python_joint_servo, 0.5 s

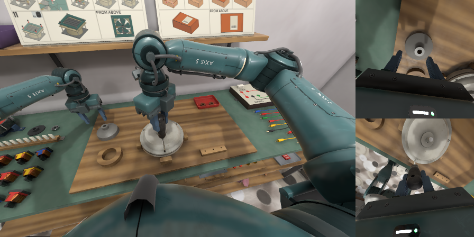R joints 95 20 -79 107 -82 101 -135, 374 -20 241, 0 0 -100, 69 -72 0, 31. L joints 87 37 -92 66 -91 86 -146, 583 274 120, 1 0 -100, 9 -100 0, 64. Torso joints 386. Base. Camera 109 -18 517, 70 -16 -70, -22 -98 0
right.servo_j([1.654, 0.342, -1.373, 1.872, -1.432, 1.759, -2.357])
right.gripper.move(0.031)
left.servo_j([1.524, 0.647, -1.599, 1.148, -1.587, 1.498, -2.551])
left.gripper.move(0.064)
torso.move(0.386)
base.move(0.000, 0.000, 0.000)

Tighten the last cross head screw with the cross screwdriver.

right.servo_j([1.710, 0.354, -1.434, 1.875, -1.392, 1.708, -1.272])
right.gripper.move(0.022)
left.servo_j([1.525, 0.647, -1.598, 1.148, -1.587, 1.499, -2.551])
